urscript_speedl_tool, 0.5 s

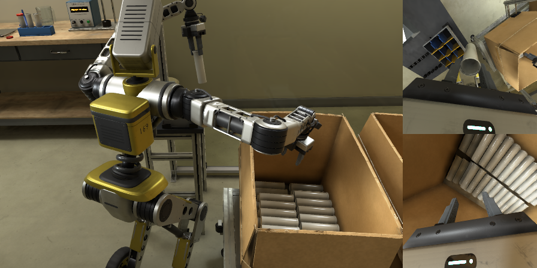R 310 730 1024, -5 97 25, 66 22 -72, 56. L -39 439 1443, 12 98 -15, 65 -19 -74, 41. Base. Camera 1483, -2 51 86, 100 4 0

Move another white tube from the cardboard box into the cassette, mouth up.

speedl(in_tool([0.004, -0.036, 0.274, -0.18, -0.08, 1.21]), a=5) # right
rq_move(133) # right
speedl(in_tool([0.013, -0.131, 0.011, 0.32, 0.03, -0.04]), a=5) # left
rq_move(189) # left
set_base([0.000, 0.000, 0.000])
